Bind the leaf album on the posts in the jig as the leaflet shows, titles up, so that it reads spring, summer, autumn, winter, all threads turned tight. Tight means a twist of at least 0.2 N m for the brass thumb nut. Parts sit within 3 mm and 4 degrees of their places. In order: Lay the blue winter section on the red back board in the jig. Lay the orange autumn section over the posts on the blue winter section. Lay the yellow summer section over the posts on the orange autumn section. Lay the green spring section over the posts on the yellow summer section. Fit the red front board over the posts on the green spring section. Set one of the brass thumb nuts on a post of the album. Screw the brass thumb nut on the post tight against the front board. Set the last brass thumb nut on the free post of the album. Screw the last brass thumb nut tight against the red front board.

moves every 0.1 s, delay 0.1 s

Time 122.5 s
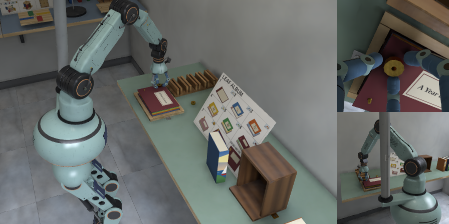C538 R485789682500600500548500412034t500475646i523512646m479513646e450662635

R500500500500441500500
R500500500500442500500
R500500500500441500500
R500500500500440500500
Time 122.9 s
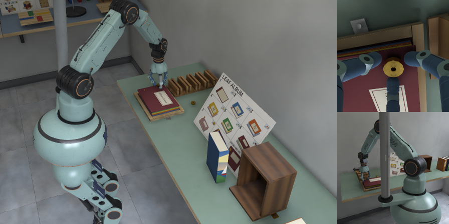C538 R485789682500600500598500481035t500475646i522513646m478513646e450662635

R500500500500441500500
R500500500500441500500
R500500500500441500500
R500500500500441500500
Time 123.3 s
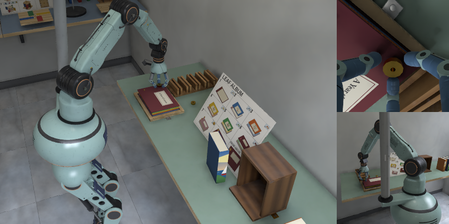C538 R485789682500600500582500557035t500475646i522513646m478513646e450662635

R500500500500441500500
R501500500500441500500
R501500500500440500500
R500500500500441500500
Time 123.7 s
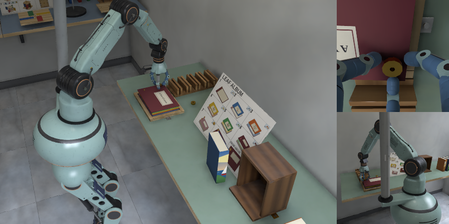C538 R485789682500600500497500600035t500475646i522513646m478513646e450662635

R500500500500441500500
R500500500500441500500
R500500500500441500500
R500500500500441499500
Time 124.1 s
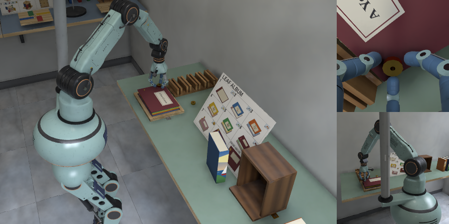C538 R485789682500600500427500569035t500475646i522513646m478513646e450662635

R500500500500441499500
R500500500500441500500
R500501500500441500500
R500503500500446500500
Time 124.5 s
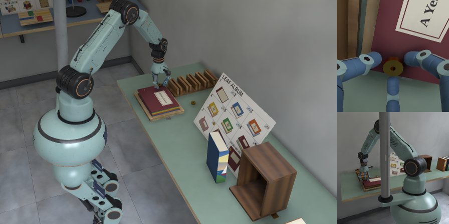C538 R485789682500600500403500475035t500475646i522513646m478513646e450662635

R500502500500466500500
hold
R500500500500498500500
hold
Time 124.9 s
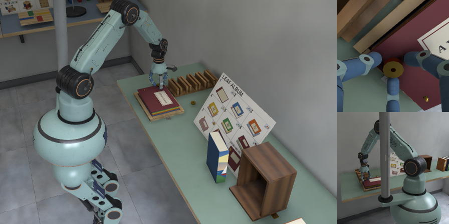C538 R485790682500600500429500430034t500475646i522513646m478513646e450662635

hold
R500501500500501500500t500504500i496498500m503498500
R500501500500503500500
R500500499500506500500t500504500
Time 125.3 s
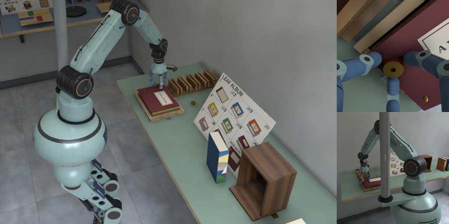C538 R485790682500600500429500430034t500475646i522513646m478513646e450662635

R500500500500513500500t500504500i496498500m503498500
R500501500500531500500t500504500m503498500
R500501500500549500500t500504500i496498500m503498500
R500501500500557500500t500501500i499500500m500499500
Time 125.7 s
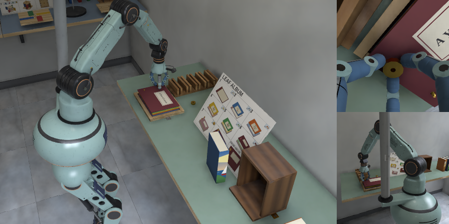C538 R485790682500600500418500443025t500480646i518510646m482511646e450662635

R499501500500559501500t500505498i493497497m506496497
R499501500500560501500t500511495i486494493m513492493
R500501500500559500500t500513493i481492490m516490491
R500500500500560500500
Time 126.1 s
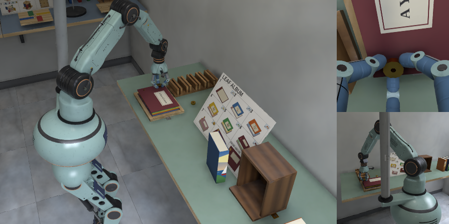C538 R485790682500600500406500535021t500482646i517508646m484510646e450662635

R500500500500560500500i482494491
R500500501500559500500i483494491
R500500501500559500500t500511495
R501500501500559500500
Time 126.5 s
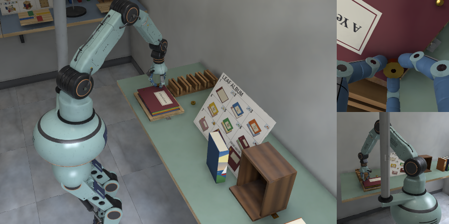C538 R485790682500600500469500595020t500483645i516507646m484510646e450662635

R501500500500559500500
R501500500500559501500i482495491
R501500500500559501500
R501500500500559500500
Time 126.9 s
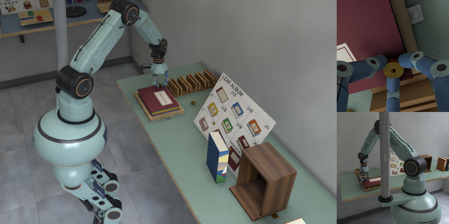C538 R485790682500600500554500584020t500483646i516507646m484510646e450662635

R500500500500560500500
R500500500500560500500
R501500499500559500500i482496491m515489491
R500500499500559500500
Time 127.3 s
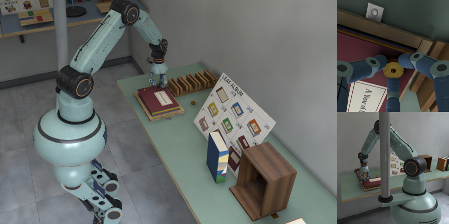C538 R485790682500600500599500510020t500483646i516507646m484510646e450662635

R500500499500560500500
R500500499500560500500
R500500499500558500500
R500500499500559500500
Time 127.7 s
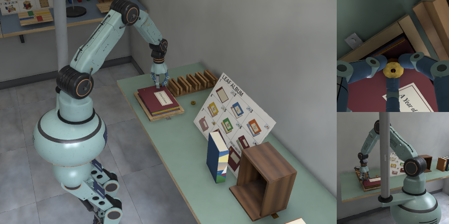C538 R485790682500600500570500429020t500483646i516508646m484509646e450662635

R500501499500559500500
R500500499500559500500
R499500499500555500500
R499500499500535500500
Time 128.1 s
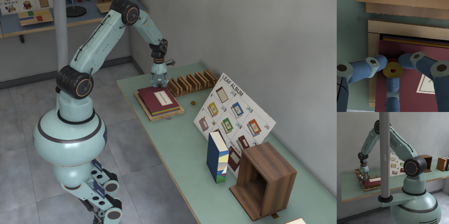C538 R485790682500600500500500400020t500483646i516508646m484509646e450662635

Ri481497491
hold
hold
hold
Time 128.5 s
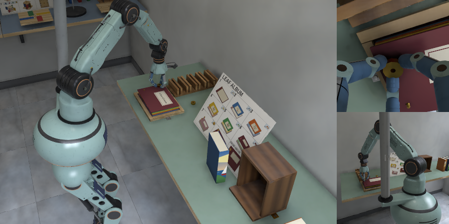C538 R485790682500600500459500409020t500483646i516508646m484509646e450662635

R499499500500494500500t500506497i491498496m508495496
R499498500500485500500t500499500i500499500m501500500
R499498500500467500500t500498500i502501500m499501500
R500498500500450500500t500496500i504501500m497503500
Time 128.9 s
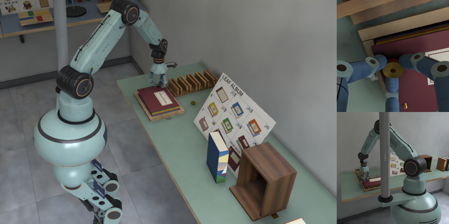C538 R485790682500600500469500405021t500482646i516509646m482509646e450662635

R500499500500442500500t500497500i504502500
R500499500500442500500
R500500500500441500500t500498500
R500500500500441500500t500498500i501501500m499501500
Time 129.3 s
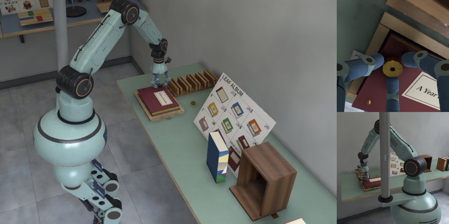C538 R485789682500600500548500412029t500478646i520511646m480511646e450662635

R501500500500441500500t500498500i501502500
R501500500500441500500
R500500500500441500500t500499501m499501501
R500500500500442500500
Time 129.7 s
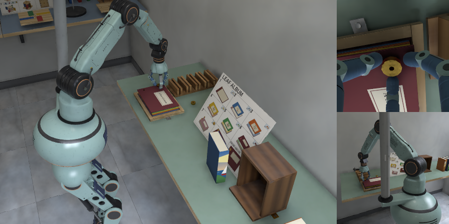C538 R485789682500600500598500482033t500476646i521512646m479512646e450662635

R500500500500441500500t500499500
R500500500500441500500
R500500500500442500500
R500500500500441500500
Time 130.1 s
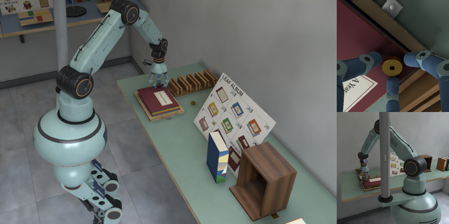C538 R485789682500600500583500556035t500475647i521513646m478513647e450662635

R500500500500441500500
R500500500500441500500
R500500500500441500500
R500500500500441500500
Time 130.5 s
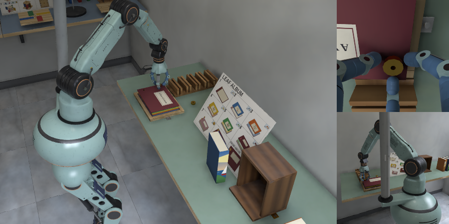C538 R485789682500600500508500600035t500474646i521513646m478513647e450662635

R500500500500441500500
R500500500500442500500
R500500500500442500500
R500500500500441500500
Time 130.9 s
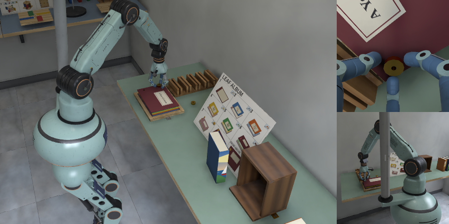C538 R485789682500600500428500569035t500474646i521513646m478513647e450662635

R500500500500441500500
R500500500501441500500
R500501500501441500500
R500502499500445499500
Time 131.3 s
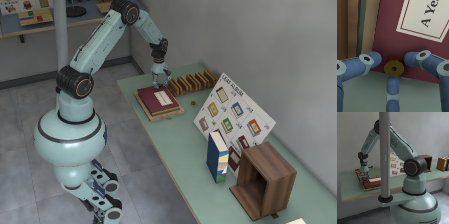C538 R485789682500600500401500487035t500474646i521513646m478513647e450662635

R500502500500466499500
hold
hold
R500501500500500500500m500501500
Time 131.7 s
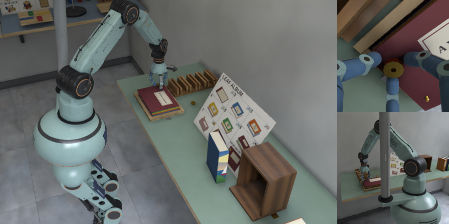C538 R485789682500600500428500430034t500474646i521513646m478512647e450662635

hold
Rt500504500i497498500m504498500
R500500499500501500500
R500500499500503500500t500504500i497498500m504498500
R500500500500506500500t500504500i497498500m504498500
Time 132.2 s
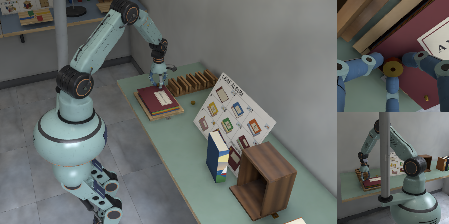C538 R485789682500600500427500431028t500478646i519511646m481511647e450662635

R500500501500513500500t500504500i497498500m504498500
R501501501500531500500t500504500i497498500m504498500
R501501500500549500500t500501500i500500501m501499500
R500501500500558500500t500505498i492497497m506495497
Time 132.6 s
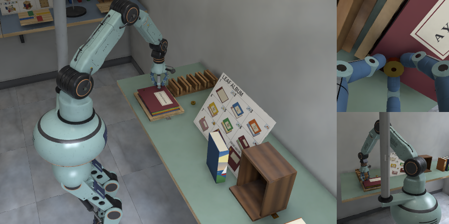C538 R485789682500600500408500460023t500481647i518509647m484511647e450662635

R500501500500559500500t500510495i485494492m512489492
R500501500500559500500t500513493i481493489m517487489
R500500501500559500500i481494490m516487490
R500500501500559501500i482494491
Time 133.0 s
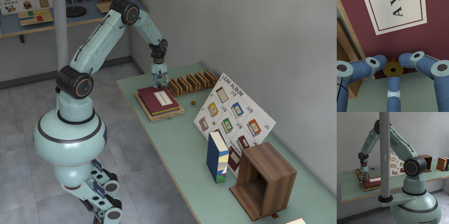C538 R485790682500600500411500546020t500483646i517507646m485510646e450662635

R501500501500559501500
R501500501500559500500i482495491
R501500501500559500500
R500500500500559501500
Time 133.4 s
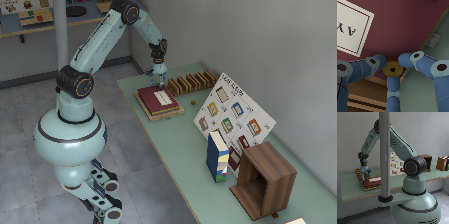C538 R485790682500600500479500598020t500482646i516507646m485510646e450662635

R500500500500560501500
R501500500500559500500
R501500500500559500500i481496491m514486491
R500500500500559501500
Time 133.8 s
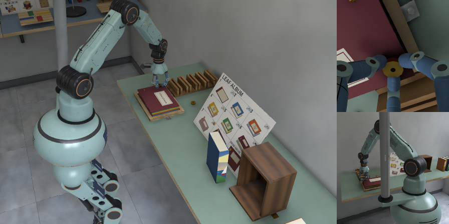C538 R485790682501600500564499577020t500482646i517508646m485510646e450662635

R500500500500559501500
R500500500500558500500
R500500499500559500500
R500500499500560501500
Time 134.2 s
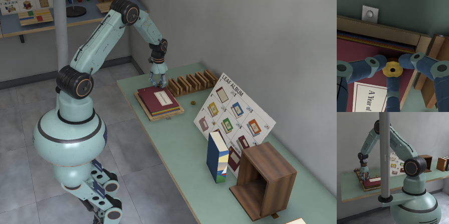C538 R485790682501600500600499499020t500482646i516508646m484509646e450662635

R500500499500559501500
R500500499500559500500
R500500499500559500500
R499500499500560500500i481497491
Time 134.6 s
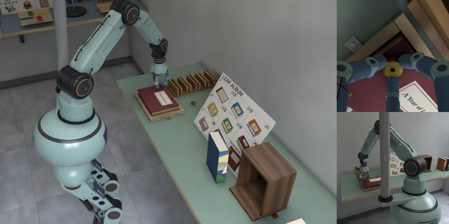C538 R485790682500600500562500422020t500482646i516508646m484509646e450662635

R500500500500559500500
R500500500500559500500
R499500500500555500500
R499500500500535499500
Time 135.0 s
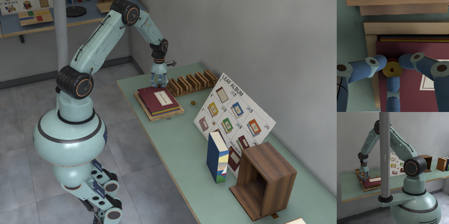C538 R485790682499600500479500402020t500482646i516508646m484509646e450663635

hold
R500500500500502500500
hold
R500500500
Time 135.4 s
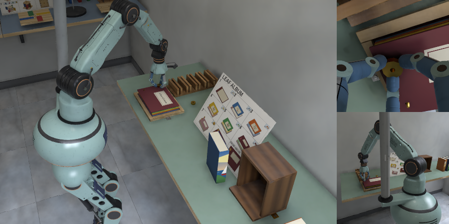C538 R485790682500600500459500409020t500482646i515508646m484509646e450662635

R500500500500499499500t500509496i487496494m512490493
R500499500500494499500t500503499i495499498m504496498
R500498500500486500500t500499500i501501500m499501500
R500498500500468500500t500497500i503502500m498502500
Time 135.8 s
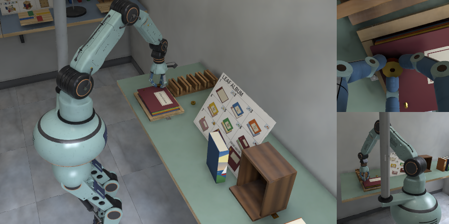C538 R485790682500600500466500406021t500481646i516509646m483509646e450662635

R500498500501451500500t500496500i504502500m497503500
R499499500501443500500
R500500500500441500500
R500500500500442499500t500498500i502501500m499501500
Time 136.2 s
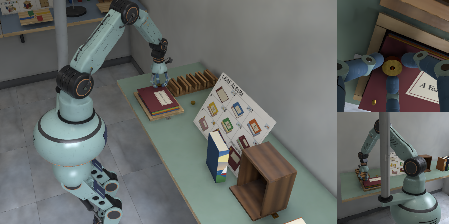C538 R485789682500600500537500407030t500477646i519511646m480512646e450662634

R500500500500441500500m499501500
R500500500500441500500t500498500i502501500
R501500500500442500500i501501501
R500500500500441500500i501501501m499500500
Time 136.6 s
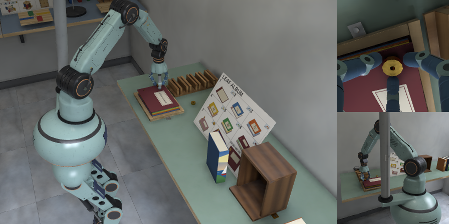C538 R485789682500600500595500470033t500475646i521512646m479512647e450662635

R500500500500441500500
R500500500500441500500
R500500500500441500500
R500500500500441500500
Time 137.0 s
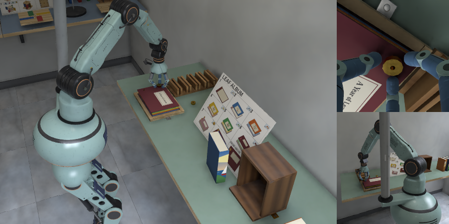C538 R485789682500600500589500546035t500475646i522513647m478512647e450662635

R500500500500441500500
R500500500500441500500
R500500500500441500500
R500499500500441500500
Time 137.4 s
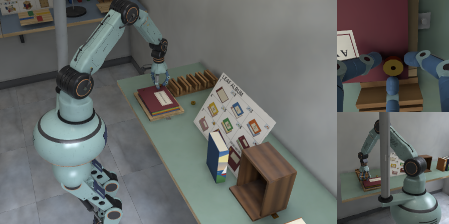C538 R485789682500600500509500600035t500475646i522513647m478512647e450662635

R500499500500441500500
R500500500500441500500
R500500500500441500500
R500500500500441500500
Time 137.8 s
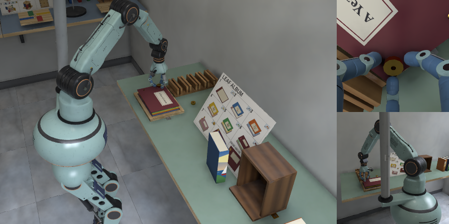C538 R485789682500600500428500570035t500475646i522513647m478512647e450662634

R500500500500441500500
R500500500500441500500
R500500500501441500500
R500502500501442500500
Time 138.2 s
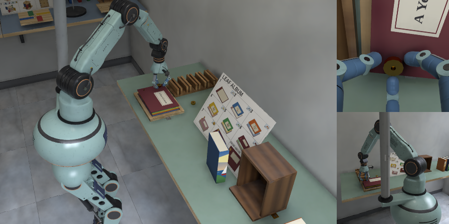C538 R485789682500600500401500487035t500475646i522513647m478512647e450662635

R500503500500446499500
R500502500500466499500
R500501500500488500500
hold
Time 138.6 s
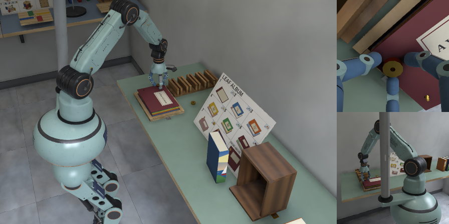C538 R485789682500600500428500431034t500475646i521513647m478512647e450662635

Ri501499500
Rt500504500i496496500m504498500
R500500500500501500500i496497500
R500500500500503500500t500504500i496497500m504498500
R500501500500506500500t500504500i496497500m504498500
